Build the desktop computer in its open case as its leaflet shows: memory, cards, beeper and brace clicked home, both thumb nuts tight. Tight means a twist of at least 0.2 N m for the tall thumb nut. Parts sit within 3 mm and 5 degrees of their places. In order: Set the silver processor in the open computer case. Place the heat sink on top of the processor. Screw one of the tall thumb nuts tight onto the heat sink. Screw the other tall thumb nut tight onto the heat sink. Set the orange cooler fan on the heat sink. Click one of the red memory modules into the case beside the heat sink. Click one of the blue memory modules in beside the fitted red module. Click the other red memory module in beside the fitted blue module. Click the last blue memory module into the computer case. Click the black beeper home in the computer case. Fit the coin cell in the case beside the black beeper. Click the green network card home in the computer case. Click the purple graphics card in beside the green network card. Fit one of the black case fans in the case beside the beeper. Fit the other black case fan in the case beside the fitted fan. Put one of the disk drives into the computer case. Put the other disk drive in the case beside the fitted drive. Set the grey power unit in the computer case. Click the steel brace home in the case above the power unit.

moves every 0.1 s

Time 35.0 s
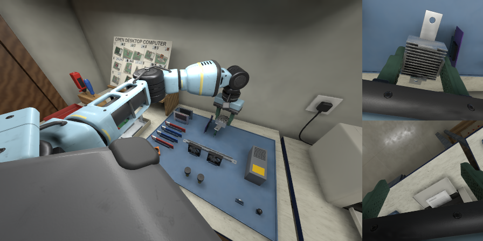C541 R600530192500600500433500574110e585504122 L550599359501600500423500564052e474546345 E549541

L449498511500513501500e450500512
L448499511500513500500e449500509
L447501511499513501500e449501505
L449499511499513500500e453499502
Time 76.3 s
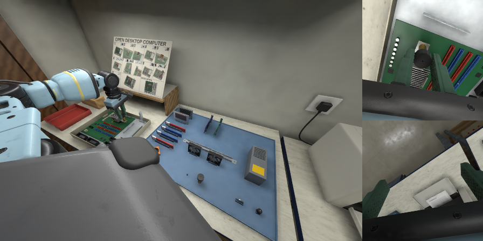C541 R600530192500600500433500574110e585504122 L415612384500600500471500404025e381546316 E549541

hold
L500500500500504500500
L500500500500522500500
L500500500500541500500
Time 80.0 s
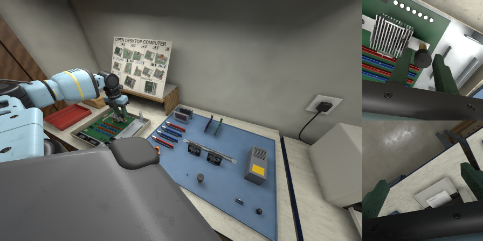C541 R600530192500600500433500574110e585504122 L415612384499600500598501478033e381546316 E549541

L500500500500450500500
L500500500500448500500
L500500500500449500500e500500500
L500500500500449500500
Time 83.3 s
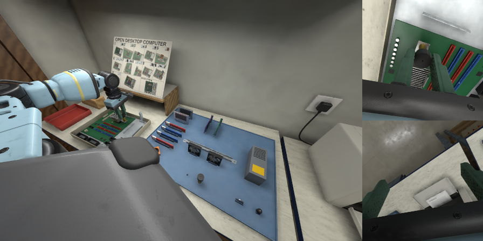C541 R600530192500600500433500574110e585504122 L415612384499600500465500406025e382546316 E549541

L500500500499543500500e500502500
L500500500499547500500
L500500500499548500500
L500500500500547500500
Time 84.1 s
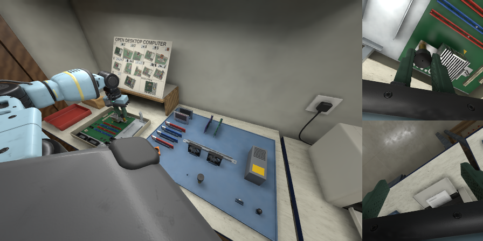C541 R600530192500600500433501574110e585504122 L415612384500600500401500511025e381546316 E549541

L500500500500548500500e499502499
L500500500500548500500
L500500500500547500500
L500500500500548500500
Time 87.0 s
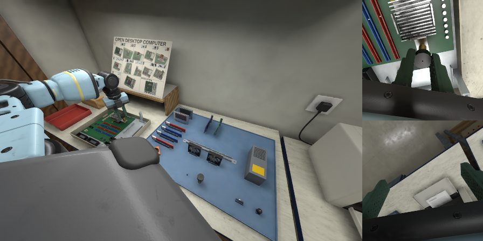C541 R600530192500600500433500574110e585504122 L415613384500600500579500561023e381545316 E549541

L500500500500530500500e499503499
L500500500500522500500
hold
L500500500500503500500
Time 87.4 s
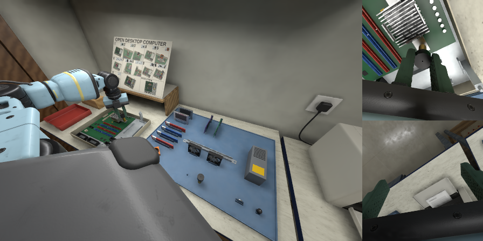C541 R600531192500600500433500574110e585504122 L415613384500600500592500540023e381546316 E549541

hold
hold
L500500500500501500515
L500500500500501500510
hold
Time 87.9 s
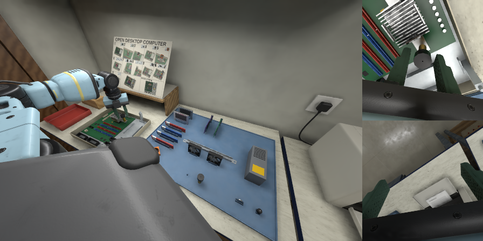C541 R600531192500600500433500574110e585504122 L415613384500600500592500539033e381546316 E549541

hold
L501498500
L500484500
L502470498
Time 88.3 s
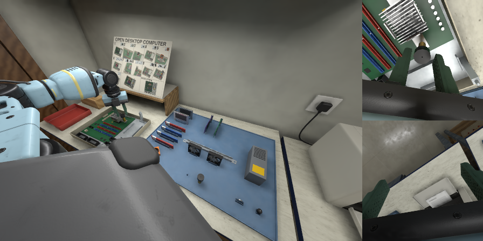C541 R600530192500600500433501574110e585504122 L415608384500600500592500539033e381546315 E549541

L515472487500494500500
L529482475500488501500
L538492468500485501500e497502496
L541497466500483500511e500504500
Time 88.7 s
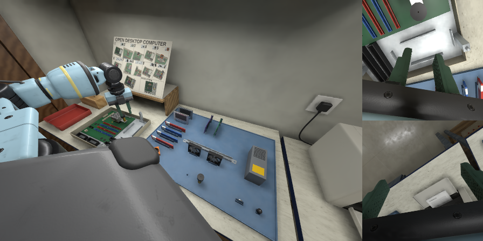C541 R600530192500600500433501574110e585504122 L428601373499600501584500555034e380545313 E549541

L541500466499483500500
L542500466499483499500
L543501464500483499500
L543500465500483500500
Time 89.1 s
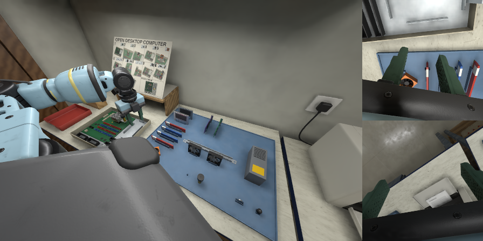C541 R600531192500600500433501574110e585504122 L447601358499600501567500575044e381545316 E549541

L542500465499483500500e513501517
L542501466499483499500e517503520
L541501466499483499500
L541500465499484500500
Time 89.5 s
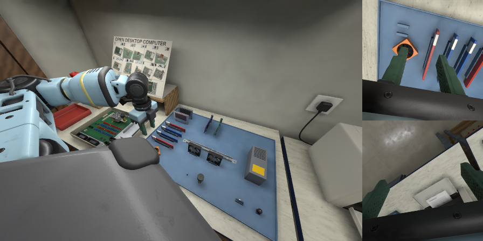C541 R600530192500600500433501574110e585504122 L463601345500600500548500588044e389545324 E549541

L542500465500484500500
L542500466500483500500
L541500466499483500500
L541500466499483499500e547499527
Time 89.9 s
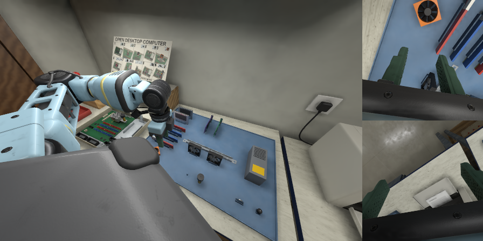C541 R600530192501600500433501574110e585504122 L484601328499600500522500598044e406546337 E549541

L542500465500483499500e554498525
L542500466500483500500e559499522
L541502466499483500500e561500517
L542504466499483499500e562501512
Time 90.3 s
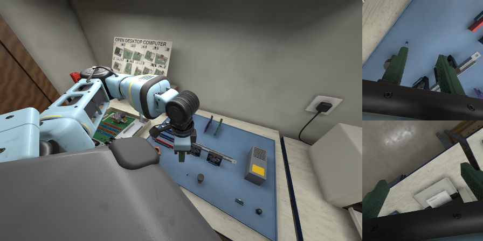C541 R600531192500600500433501574110e585504122 L503601313499600500496500600044e431545348 E549541

L541507466500483499500e562503507
L538511468500484499500
L529518475500488500500
L519521484499492500500
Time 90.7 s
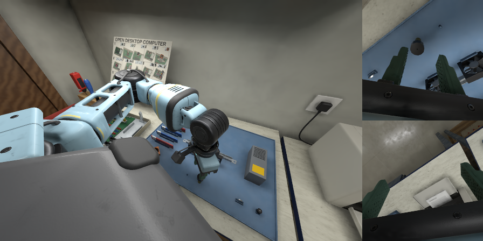C541 R600530192500600500433501574110e585504122 L516606301499600500477500597044e457548349 E549541

L509513493
L502504499500499499500
hold
hold
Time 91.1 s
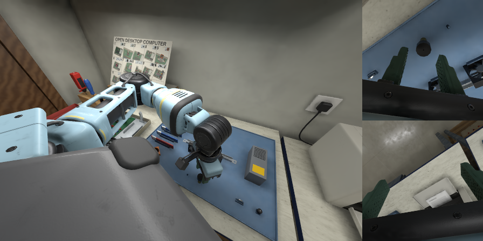C541 R600530192500600500433501574110e585504122 L519610299500600500474500596044e460550348 E549541

L499510500
L499520500500499500500
L499520501
L499515500
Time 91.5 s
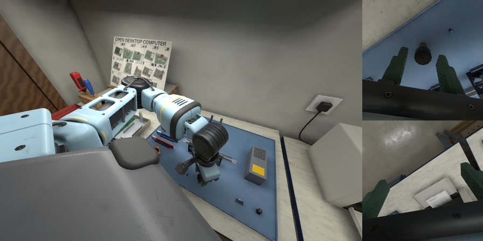C541 R600530192500600500433500574110e585504122 L519616299500600500473500596044e459554348 E549541

L500509500
L500503500
hold
L500500500500500500460
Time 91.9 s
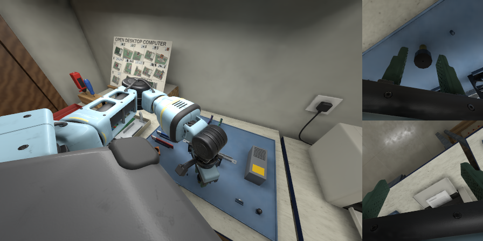C541 R600530192500600500433500574110e585504122 L518618299500600500473500596043e459555348 E549541

L500500500500500500460
L500500500500500500464
hold
L500499500
L500492500
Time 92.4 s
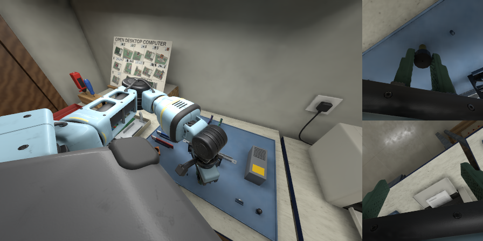C541 R600530192500600500433500574110e585504122 L518618299500600500473500596025e459555348 E549541

L500484500e501487501
L500478500e501485501
L500477500
L500485500
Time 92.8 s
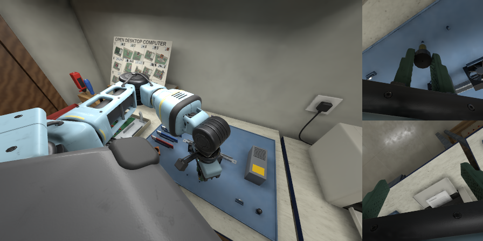C541 R600530192500600500433500574110e585504122 L518611299500600500473500596025e459550348 E549541

hold
hold
L500500500
L499497501
L495484504500498500500
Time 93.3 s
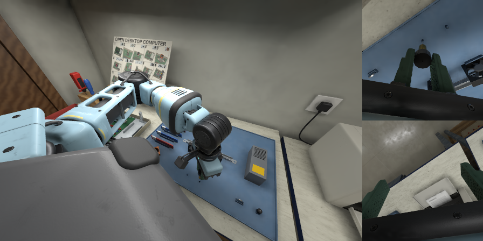C541 R600530192500600500433500574110e585504122 L518608300500600500473500596025e459549349 E549541

L489471508500496500500
L478469517500492500500
L467474525500488500500
L460482530500485500500
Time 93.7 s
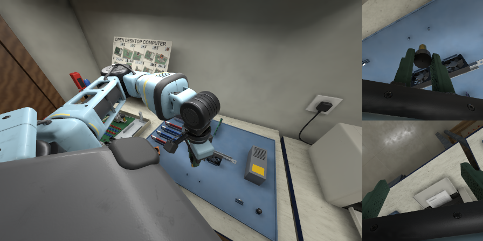C541 R600530192500600500433500574110e585504122 L511597305500600500464500593025e444544349 E549541

L458489532501484500500e437494491
L457495533500484501500
L456498533500484501500
L457500533500484501500
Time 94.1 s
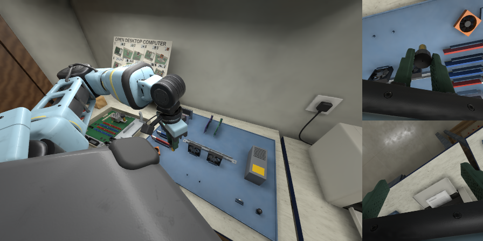C541 R600530192500600500433500574110e585504122 L492592319500600499442501582025e416543343 E549541

L457500534501484501500
L456500534501483500500
L457500532500484500500
L457500532500484501500
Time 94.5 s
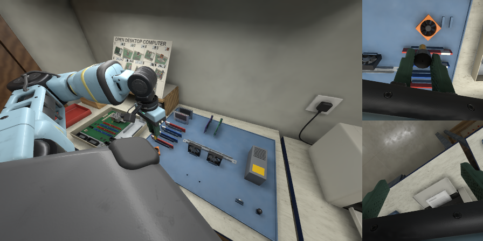C541 R600530192500600500433500574110e585504122 L470592335501600500422501562025e394545329 E549541

L457500533500484501500e470504472
L458499534501484500500e475505473
L458499533501484500500e480503476
L457500533500484501500e483502479
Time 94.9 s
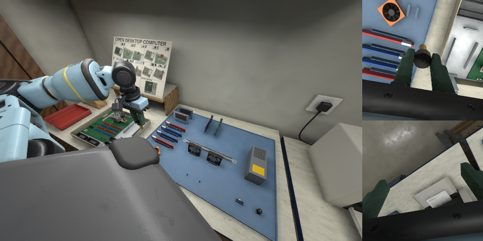C541 R600530192500600500433500574110e585504122 L451593350501600500409501541025e382546317 E549541

L456500533500484501500e488500483
L457500533501484501500e491502487
L457500533501483500500
L457500534500483500500
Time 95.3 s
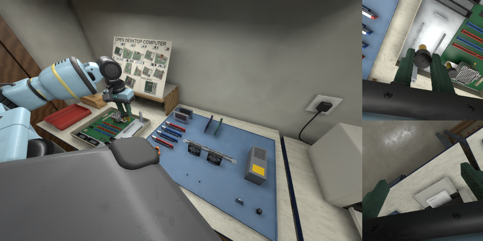C541 R600530192500600500433500574110e585504122 L434592362500600500402500520025e378547310 E549541

L457500534500484500500
L458500533501484501500e501501502
L458500533501484501500e503502505
L458502534500484500500e506499509
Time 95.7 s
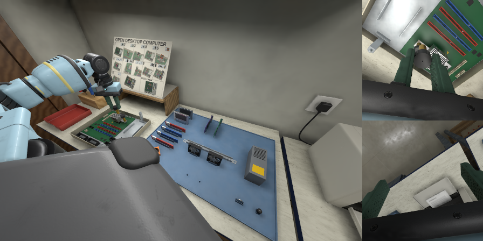C541 R600531192500600500433500574110e585504122 L412593379500600499400500492025e378547311 E549541

L458504534500484501500e509498513
L459509533501485501500e510499514
L463515531501486501500e512499515
L476522521501490500500e509501512
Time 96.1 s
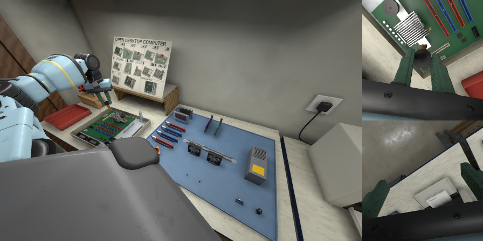C541 R600530192500600500433500574110e585504122 L393597392500600499405500469025e382546317 E549541

L490525510501496501500
L498516504501499501500
L501505501
hold
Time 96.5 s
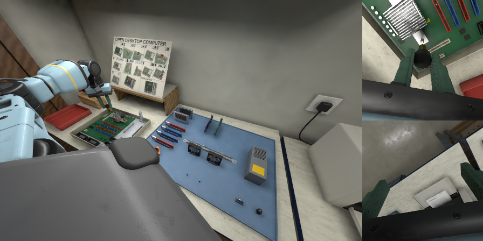C541 R600530192500600500433500574110e585504122 L390604395500600500406500465025e384546318 E549541

hold
L501507500
L501514499
L501515500500500499500
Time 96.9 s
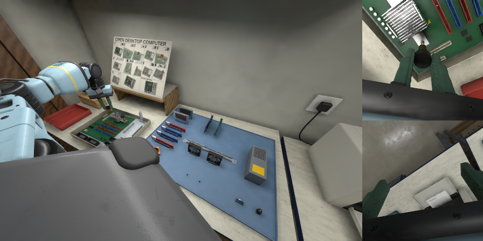C541 R600530192500600500433500574110e585504122 L391607395500600500406500465025e384546318 E549541

L500512500
L500509500
L500507500
L500505500
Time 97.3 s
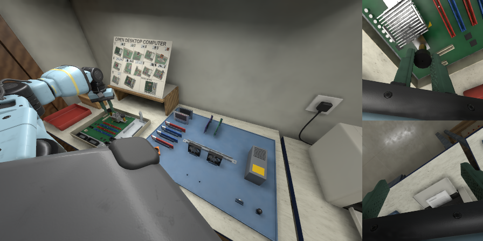C541 R600530192500600500433500574110e585504122 L391611395500600500406500465025e384547319 E549541

hold
hold
hold
L500502500500521500500
L500502500500542500500
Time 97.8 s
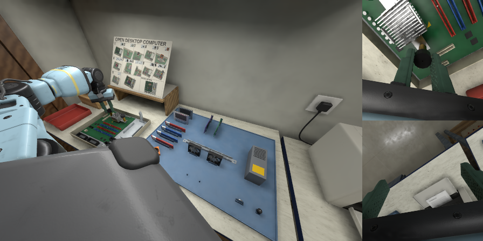C541 R600530192500600500433500574110e585504122 L391611395500600500405500469025e384547319 E549541

L500502500500550500500
L500502500500551500500e499502500
L501502500500550500500
L501502500500550500500
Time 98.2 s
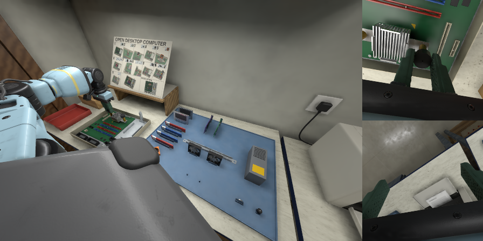C541 R600530192500600500433500574110e585504122 L391612395500600500409500542025e384547319 E549541

L500502500500551499500
L500502500500551499500e499502500
L500502500500551500500
L501502500500550500500
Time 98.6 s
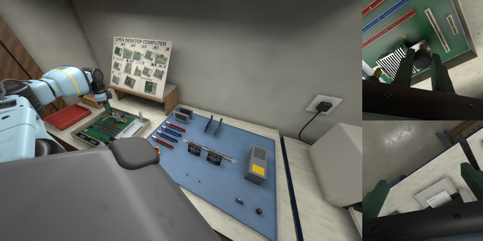C541 R600530192500600500433500574110e585504122 L391612395500600500472500596025e384547319 E549541

L501502500500551500500
L500502500500551499500e499502500
L500501500500550499500
L500501500500551500500
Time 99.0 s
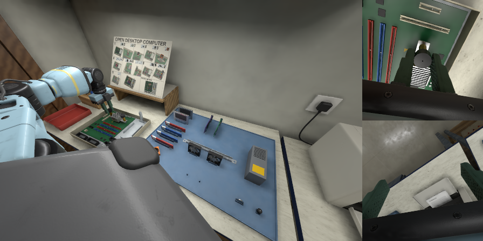C541 R600530192500600500433500574110e585504122 L391611395500600500537500593025e384547319 E549541

L501501500501550500500
L501501500500550499500e499502499
L501501500500550499500
L501501500500547499500
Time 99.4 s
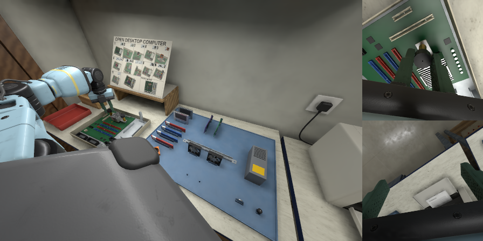C541 R600530192500600500433500574110e585504122 L391611395500600500594500533025e384547319 E549541

L501501500500530500500
hold
hold
hold
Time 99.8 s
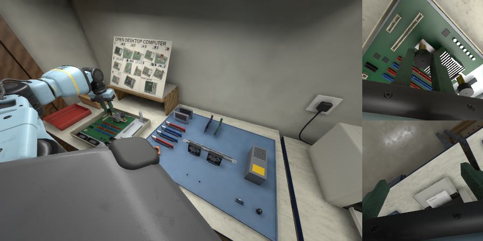C541 R600530192500600500433500574110e585504122 L391611395500600500600500507025e384547319 E549541

L500501500500500499514
L500501500500500499508
hold
hold
